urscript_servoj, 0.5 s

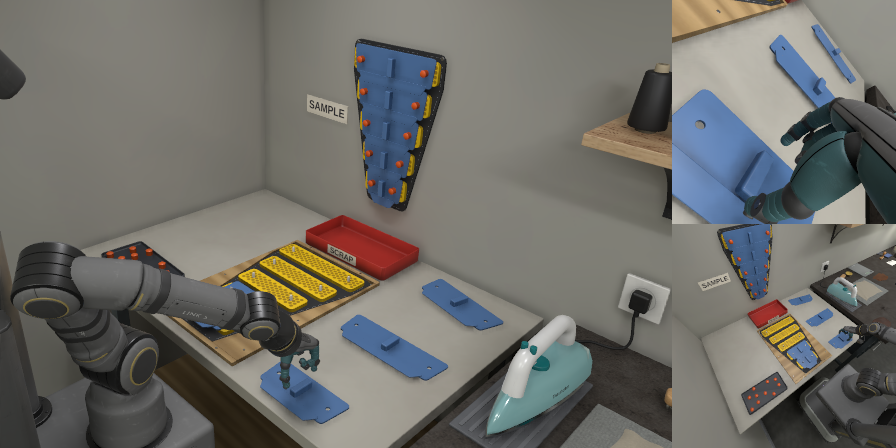R joints -18 -32 -60 140 -7 29 -38, 316 -178 44, 0 0 -100, 100 -3 0, 38, tips 13 5 104, 13 74 106, 5 37 62. Torso joints 483. Base. Camera -320 -827 809, 66 60 -44, 69 -73 4
servoj([-0.3129, -0.5665, -1.0476, 2.4444, -0.1188, 0.5010, -0.6681])
rq_move(135)
set_thumb([0.013, 0.005, 0.104])
set_index([0.013, 0.074, 0.106])
set_middle([0.005, 0.037, 0.062])
set_torso([0.483])
set_base([0.000, 0.000, 0.0000])

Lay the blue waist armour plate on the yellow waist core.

servoj([-0.3991, -0.5449, -1.1614, 2.4705, -0.1094, 0.4247, -0.7193])
rq_move(156)
set_thumb([0.013, 0.010, 0.104])
set_index([0.013, 0.070, 0.106])
set_base([0.000, 0.000, 0.0001])
